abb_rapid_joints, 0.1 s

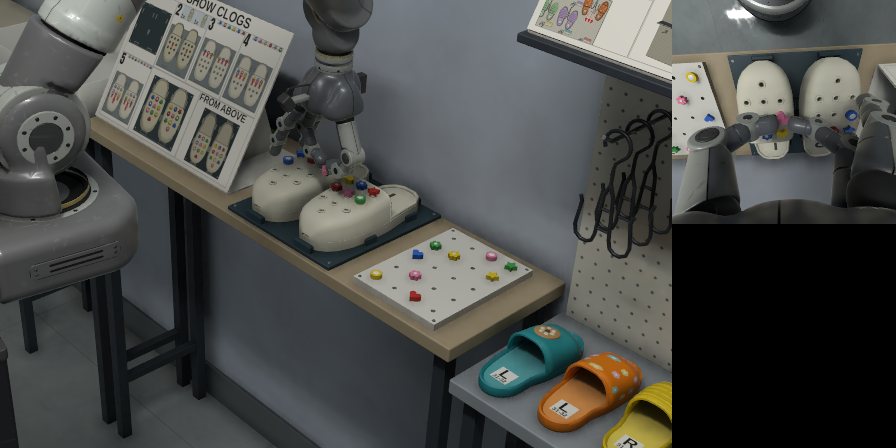R joints 5 32 18 108 -24 49 -87, 565 94 107, -2 3 -100, -5 100 3, 10, tips 0 -18 158, 30 101 174, 0 15 160, -30 100 174. Torso joints 774. Camera -350 -1234 941, 50 71 -50, 83 -56 4
MoveAbsJ [5.1,32.5,17.9,108.5,-24.2,48.7,-87.0], vmax, fine, tool0;
g_MoveTo 9.8;
Set_thumb [0.0,-18.5,157.7];
Set_index [30.3,100.6,173.6];
Set_middle [0.0,14.6,160.1];
Set_ring [-30.3,100.2,173.5];
Set_torso [774.0];

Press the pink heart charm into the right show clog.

MoveAbsJ [3.4,35.0,22.8,106.5,-30.8,49.7,-101.9], vmax, fine, tool0;
g_MoveTo 0.0;
Set_thumb [0.0,-15.5,156.0];
Set_index [30.3,100.5,173.7];
Set_middle [0.0,10.5,158.1];
Set_ring [-30.3,100.7,173.4];
